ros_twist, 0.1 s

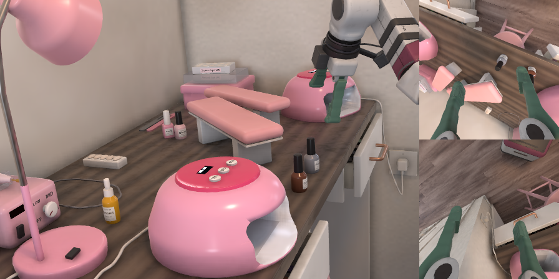R 562 -212 111, 0 0 -100, 0 100 0, 100. L 394 306 162, 45 2 -89, -87 22 -44, 100. Camera -502 852 440, 90 -29 -31, -34 -94 -10

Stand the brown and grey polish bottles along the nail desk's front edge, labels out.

right_twist: {linear: {x: 0.000, y: 0.000, z: 0.000}, angular: {x: 0.00, y: 0.00, z: 0.00}}
right_gripper: {position: 0.100}
left_twist: {linear: {x: -0.027, y: -0.023, z: 0.039}, angular: {x: -0.03, y: -0.20, z: 0.00}}
left_gripper: {position: 0.100}
